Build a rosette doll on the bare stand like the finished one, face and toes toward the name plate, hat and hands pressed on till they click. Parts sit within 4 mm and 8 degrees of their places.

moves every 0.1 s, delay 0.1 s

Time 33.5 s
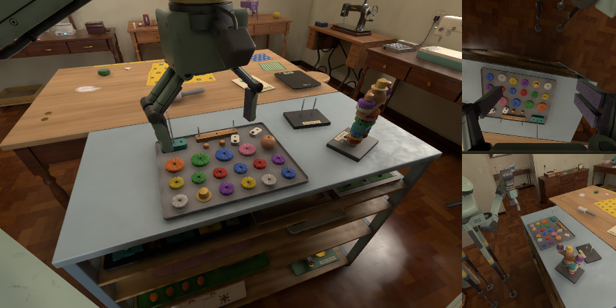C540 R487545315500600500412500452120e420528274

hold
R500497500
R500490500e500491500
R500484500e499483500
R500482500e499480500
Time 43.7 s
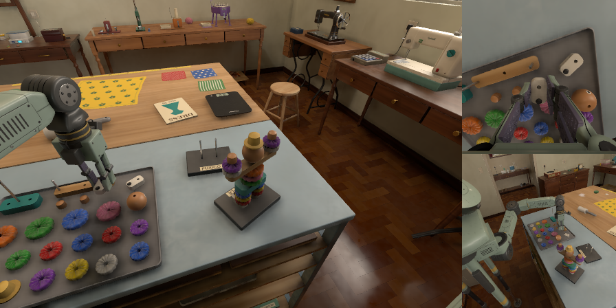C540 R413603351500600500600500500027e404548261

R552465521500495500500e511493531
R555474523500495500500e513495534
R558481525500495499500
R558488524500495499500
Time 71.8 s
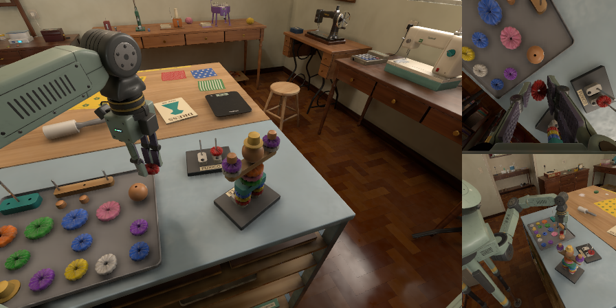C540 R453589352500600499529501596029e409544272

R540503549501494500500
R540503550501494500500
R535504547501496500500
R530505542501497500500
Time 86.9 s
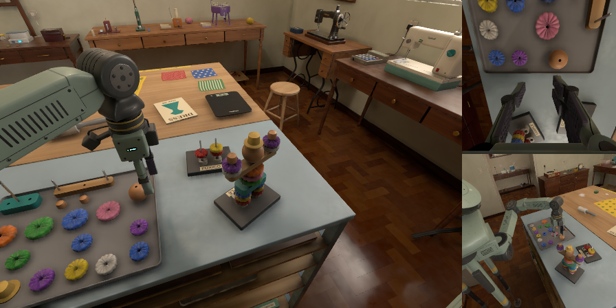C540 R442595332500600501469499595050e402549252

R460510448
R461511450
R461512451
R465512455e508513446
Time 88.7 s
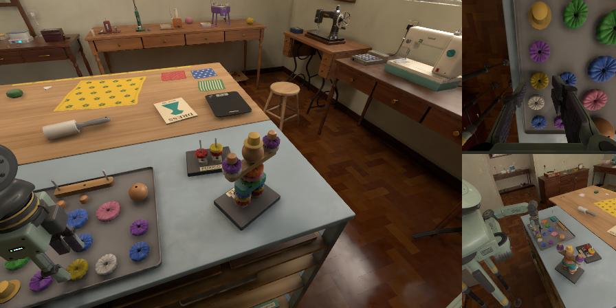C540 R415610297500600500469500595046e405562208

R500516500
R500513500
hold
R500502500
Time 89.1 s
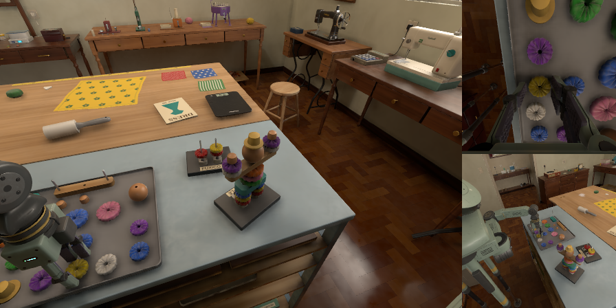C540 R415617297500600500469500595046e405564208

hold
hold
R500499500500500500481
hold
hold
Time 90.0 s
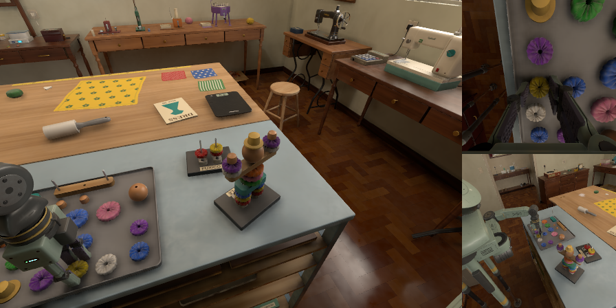C540 R415616297500600500469500595033e405564208

R500486500
R502472503
R510463513
R518461525500500500495
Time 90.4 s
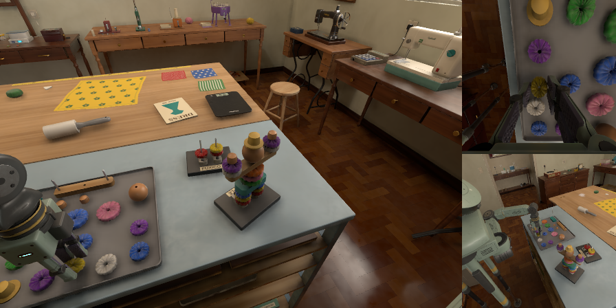C540 R416608298500600500469500595030e405558211

R527464538
R533470545e495475554
R535477548
R536481551
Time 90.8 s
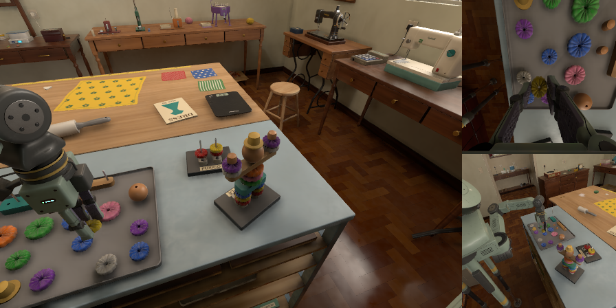C540 R428594315500600500469500595029e404546232

R538486552
R538491551e504499565
R538495553e506506567
R537499552e514500562
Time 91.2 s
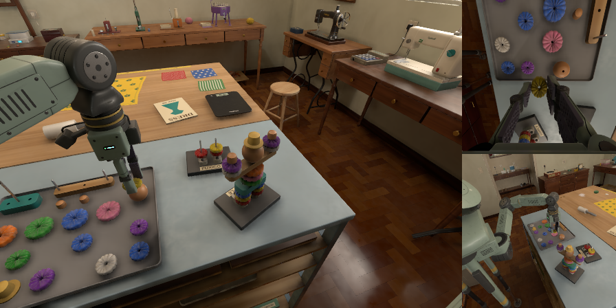C540 R444588337500600499469501595029e406543260

R539500553e521496560
R538502553
R537505553
R536507552
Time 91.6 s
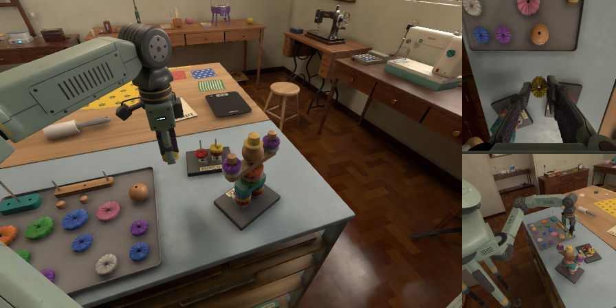C540 R461588360500600499469501595029e418542286

R534507548
R529507541
R522506532
R514505521
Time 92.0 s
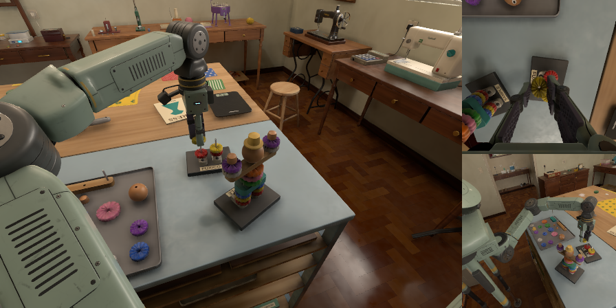C540 R475591379500600499469501595029e431543303

R506503510
hold
hold
R499500500
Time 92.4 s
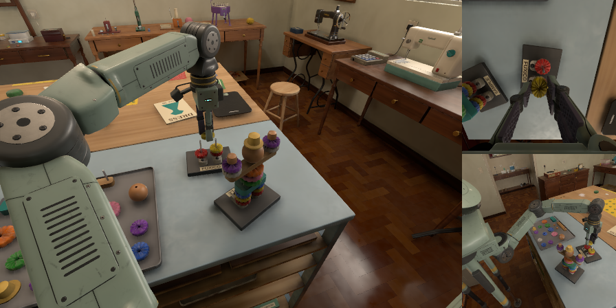C540 R478592383500600500469500595029e433544305

hold
hold
hold
R489501501
R480503501
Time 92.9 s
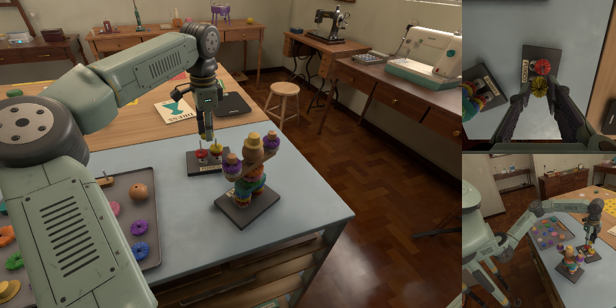C540 R476592383500600500469500595029e432544305

R483505501
R493507500
R499509500
R500512500
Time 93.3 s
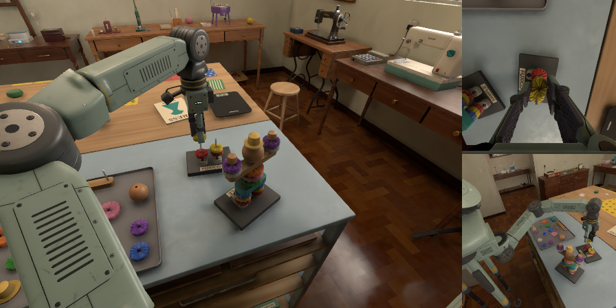C540 R471595383500600500469500595029e430546304

R500518500
R500526500
R500523500e495514502
R500516500e496511502
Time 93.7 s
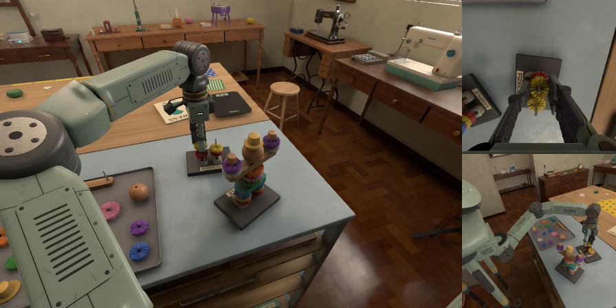C540 R471604383500600500469500595036e428550304

R500508500
hold
hold
hold
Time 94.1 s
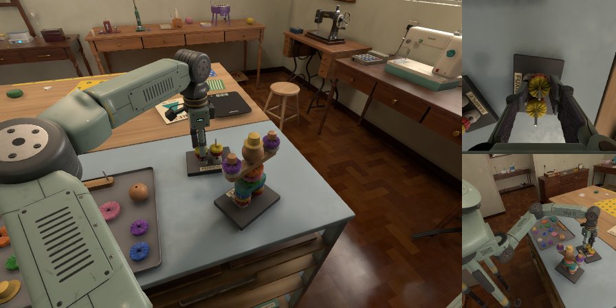C540 R471606383500600500469500595039e428551305

R500500500500500500511
hold
hold
hold
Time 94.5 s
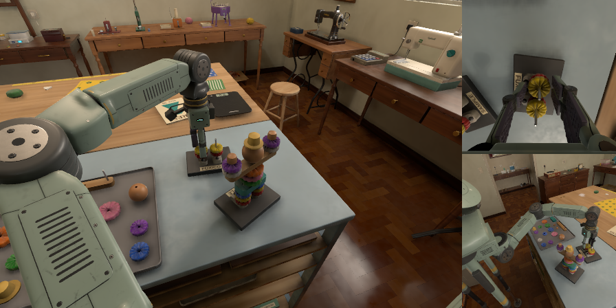C540 R471606383500600500469500595050e428551304

R500498500
R498492499
R495485497
R482485487
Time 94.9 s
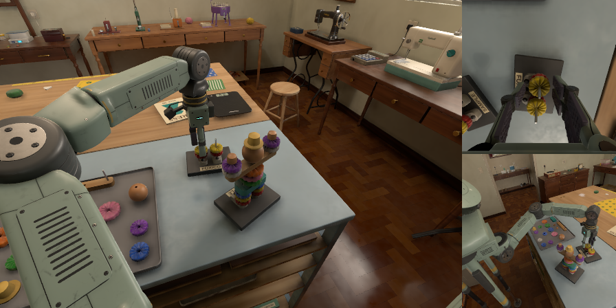C540 R471603383500600500469500595050e427550304

R467489477
R455495469
R449498464
R448500461
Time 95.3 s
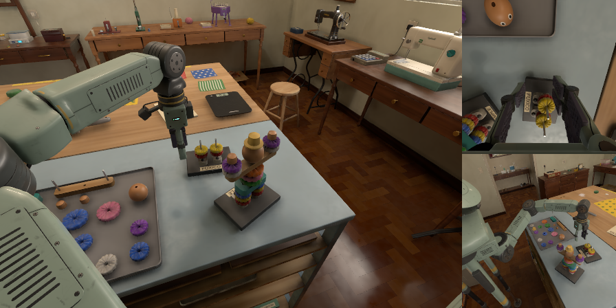C540 R453600370500600501469499595050e416547288

R449501459
R453502456e476506450
R456502453
R459502448
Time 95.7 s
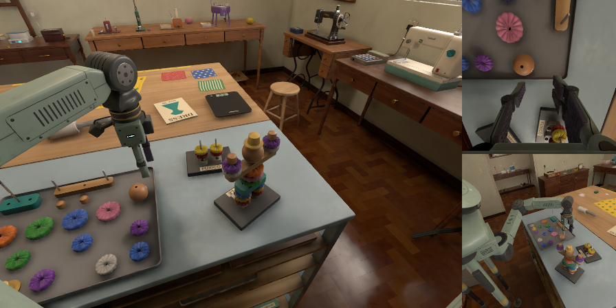C540 R430600349500600501469499595050e405549265

R464501446
R468502443
R471503443
R473505446
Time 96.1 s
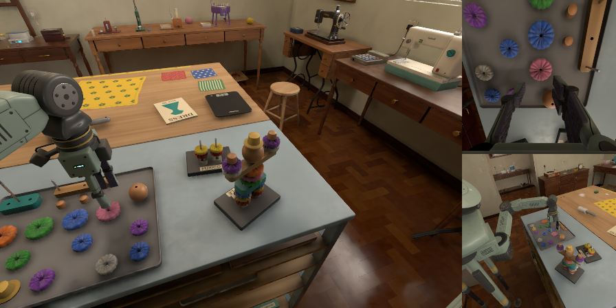C540 R418601327500600501469499595050e402551238

R478506455e502511454
R484509467e502512468
R490509481
R496506491
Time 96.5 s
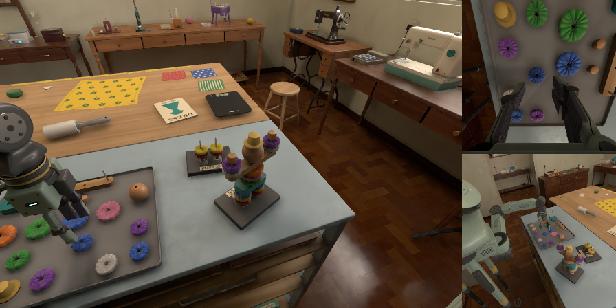C540 R410605312500600501469499595050e402555222

hold
hold
R500500501
hold
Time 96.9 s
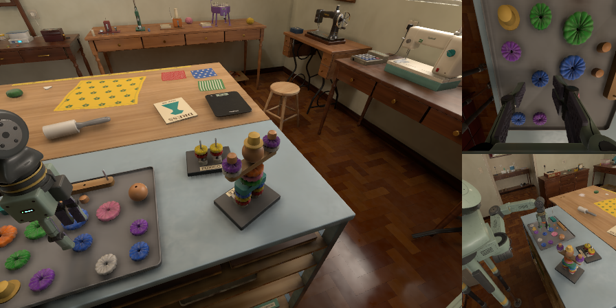C540 R410605311500600500469500595050e402555222

hold
hold
R500510501
R499519501
R499522501
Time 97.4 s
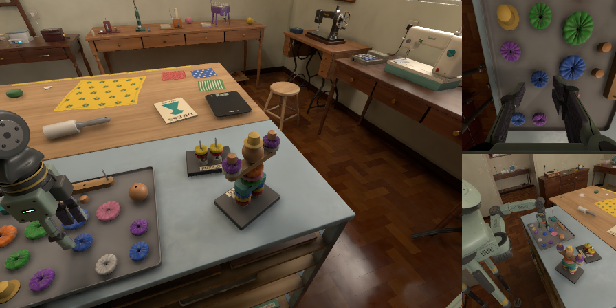C540 R410608312500600500469500595050e402557222

R500520501
R500516500
R500512500
R500506500
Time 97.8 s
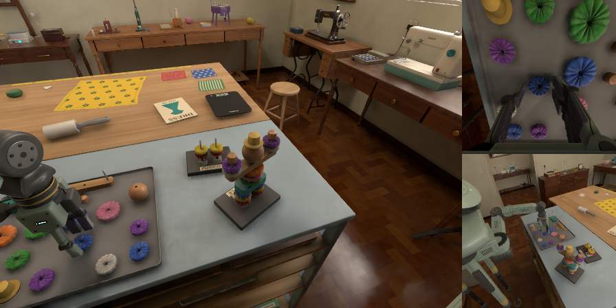C540 R410615312500600500469500595050e401560222

hold
hold
R500500500500500500477
hold
hold
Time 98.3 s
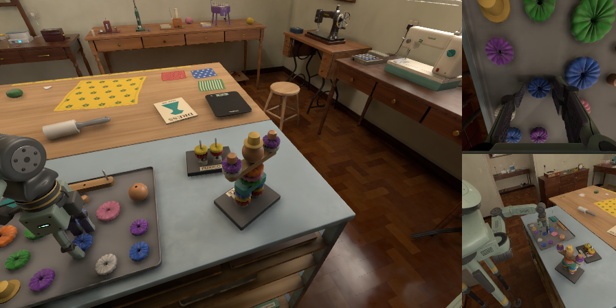C540 R410616312500600500469500595048e401560222

hold
hold
hold
R500498500
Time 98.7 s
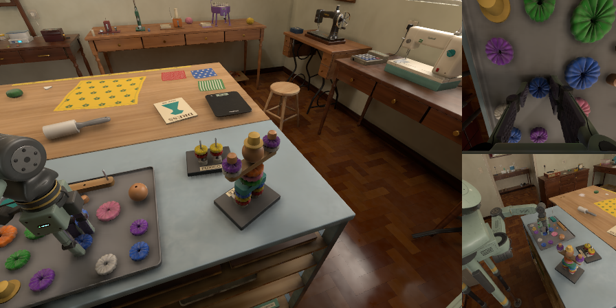C540 R410616312500600500469500595035e401560222

R500486500
R503471502500500500493
R512462511
R524460523
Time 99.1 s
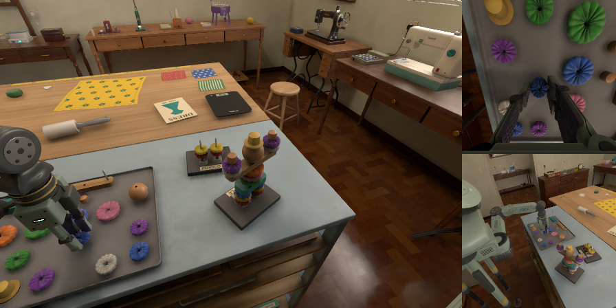C540 R412606314500600500469500595029e402555224

R534464533e501478540
R541470539
R545477542
R547481543
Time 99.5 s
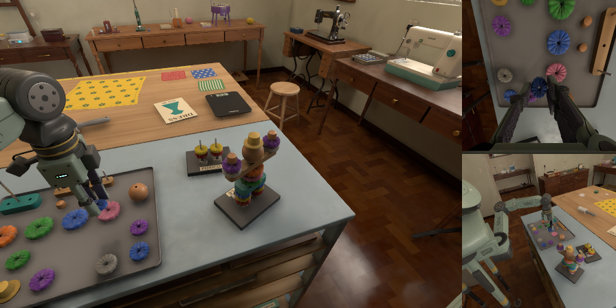C540 R426594327500600500469500595029e404545244

R547486544e507497558
R547491544e509505560
R548495545e516500560
R549497545501500500507e523494556
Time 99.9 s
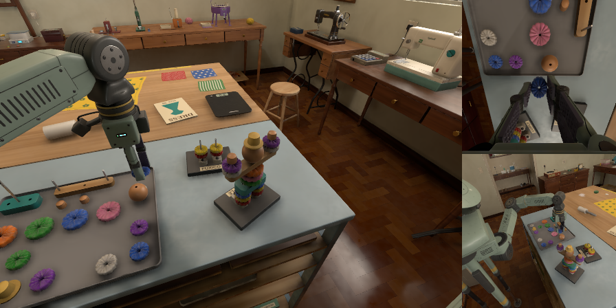C540 R447588346500600499469501595029e409543270

R548500544e526495553
R548502546
R548505546
R547506544
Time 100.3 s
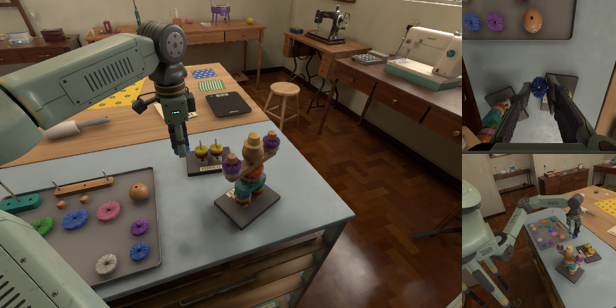C540 R468588366500600499469501595029e423542293

R543506541
R536507535
R527506527
R518505518
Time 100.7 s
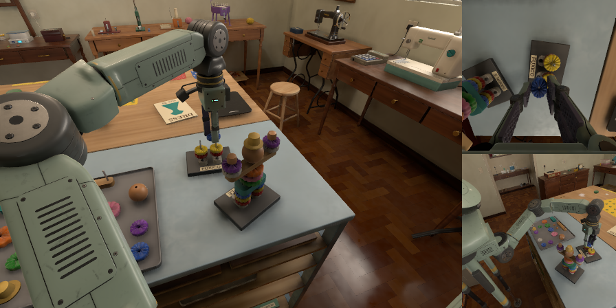C540 R487591383500600500469500595029e437543309

R508503509
R502501503
hold
hold
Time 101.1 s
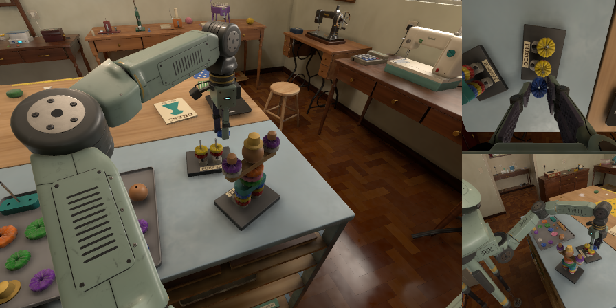C540 R489592385500600500469500595029e440544311

hold
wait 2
R490501501
R481502501
R483504501
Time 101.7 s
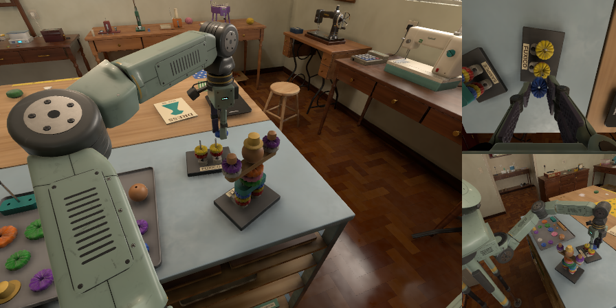C540 R485592386500600500469500595029e438544309

R492506501
R498507500
R499508500
R500513500
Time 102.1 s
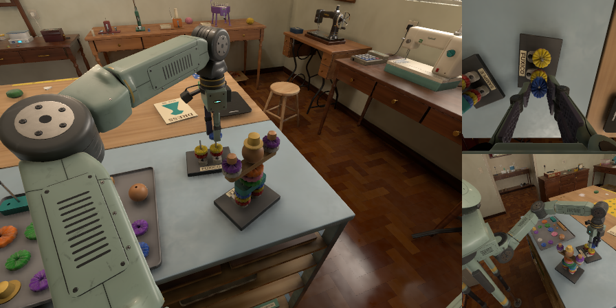C540 R483595386500600500469499595029e436545309

R500518500
R500518500
R500512500
R500506500
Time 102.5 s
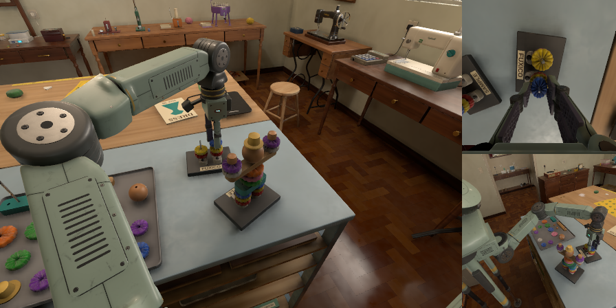C540 R483602386500600500469499595029e435548309

hold
R500501500
hold
R500500500500500500521
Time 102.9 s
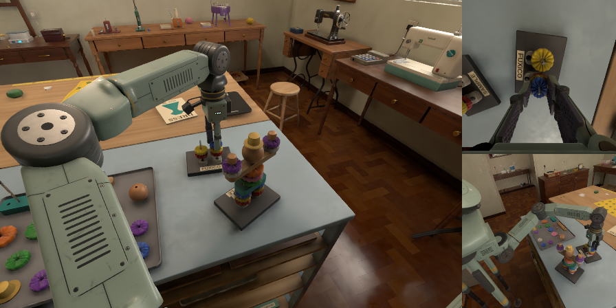C540 R483602386500600500469500595029e435548309

hold
hold
hold
hold
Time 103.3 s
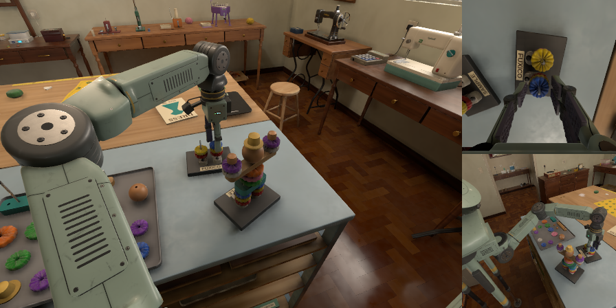C540 R483602386500600500469500595050e435548309

hold
R500498500
R499487498e501498500
R497474494
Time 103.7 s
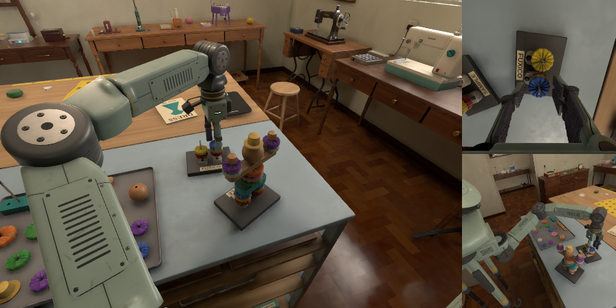C540 R483600385500600500469500595050e435548309

R490468480
R483469466
R477476454
R474483447
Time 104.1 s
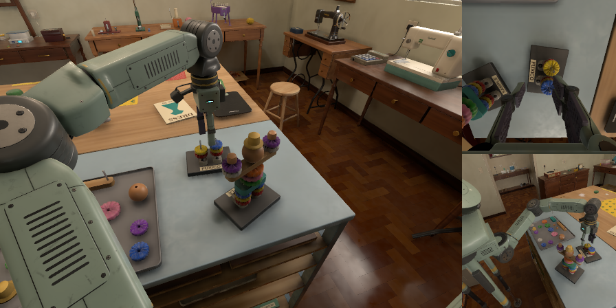C540 R476588372500600501469499595050e427541298

R472492444
R472497444e468499449
R473503444e470505449
R473508445
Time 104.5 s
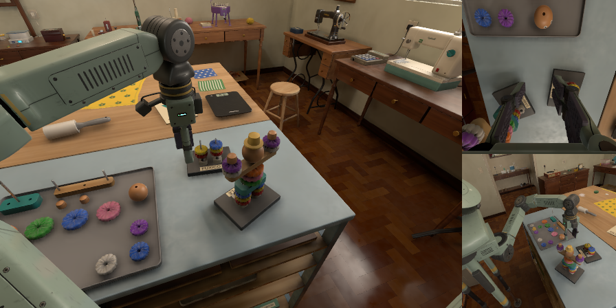C540 R465586349500600502469498595050e413539275

R472514444
R474518445
R475521447e482521445
R475525448
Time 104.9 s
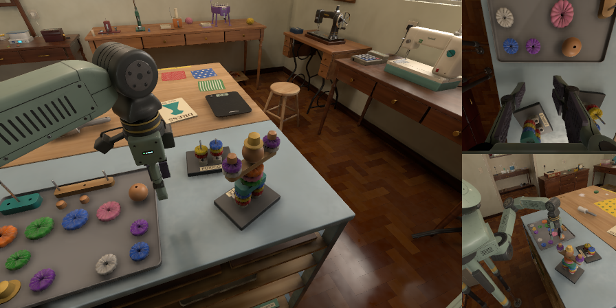C540 R453593325500600501469498595050e404546250

R477525454
R481524462
R487521473
R493516484
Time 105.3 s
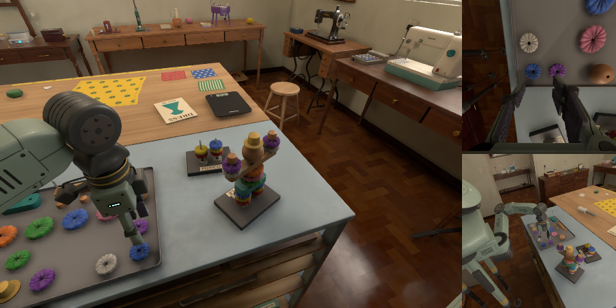C540 R445603308500600501469499595050e401555231

R497509493499500500500
hold
hold
hold
hold
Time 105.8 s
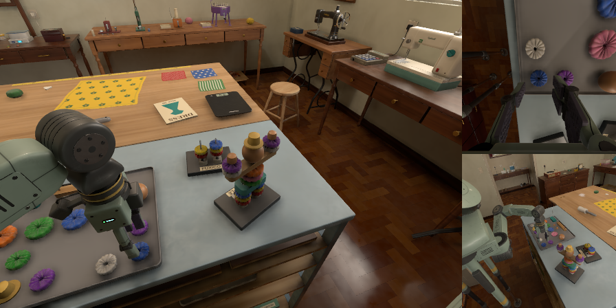C540 R444605307500600500469500595050e401556229

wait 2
R500510500
R499519499
R499521499e497513499
R500520499
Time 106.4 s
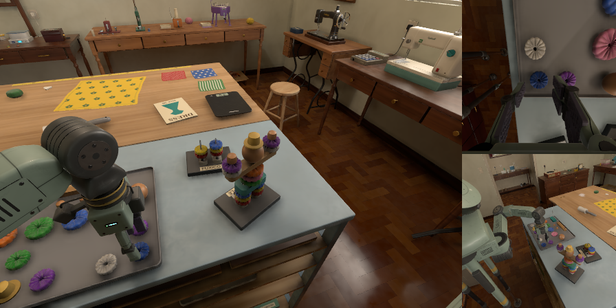C540 R444610307500600500469500595050e400559228

R501516500
R500512500
R500506500
hold
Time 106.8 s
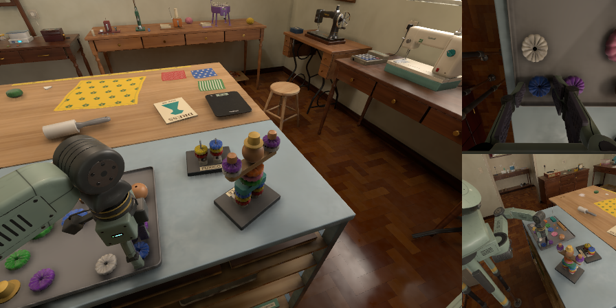C540 R444616307500600500469500595050e399562229

hold
R500500500500500500476
hold
hold
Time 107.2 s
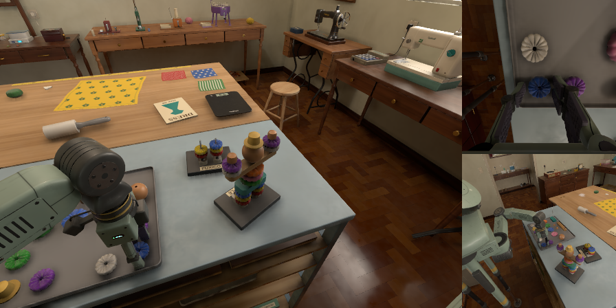C540 R444616307500600500469500595044e399562228

hold
hold
hold
R501492501
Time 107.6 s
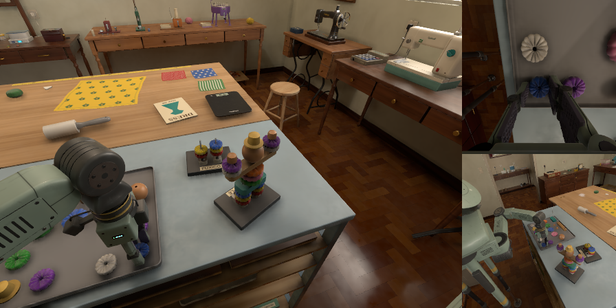C540 R444616307500600500469500595033e399562228

R501477503
R505465514
R513459530
R519460543499500500495
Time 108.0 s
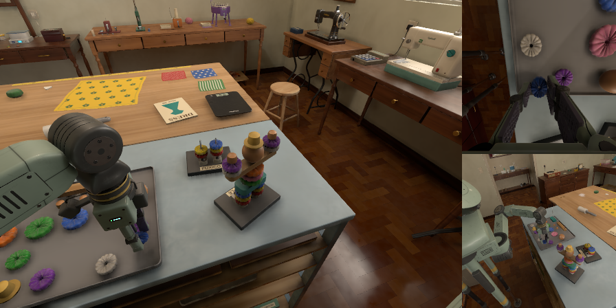C540 R447603313500600500469500595030e401553236

R522465552e510474561
R524473556e513480562
R525481558501500500500e518483561
R526488559e521488559
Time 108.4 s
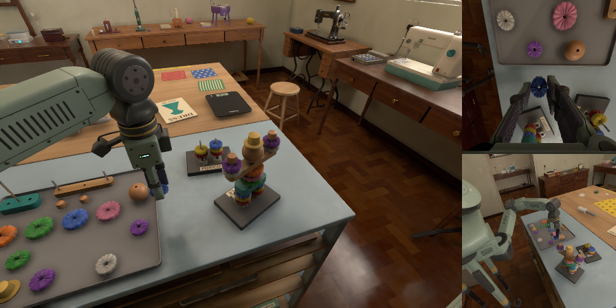C540 R457591337500600499469501595029e407543263

R526494560e525493558
R526498561e528498557
R526502562
R525505559
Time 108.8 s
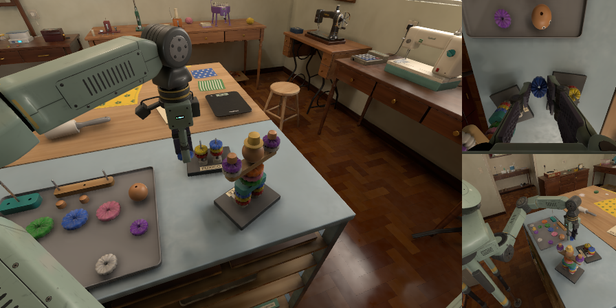C540 R468589362500600498469502595029e419542288

R523506555
R518507543
R512506530
R506504518
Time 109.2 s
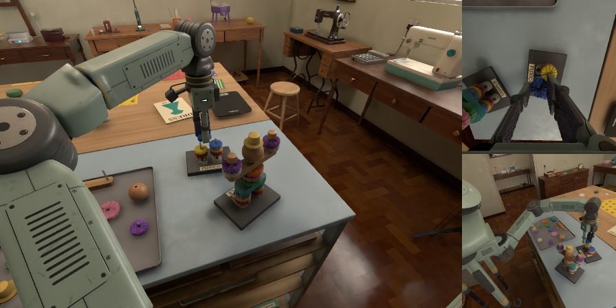C540 R477591381500600499469501595029e432544305

hold
hold
R499501500
hold
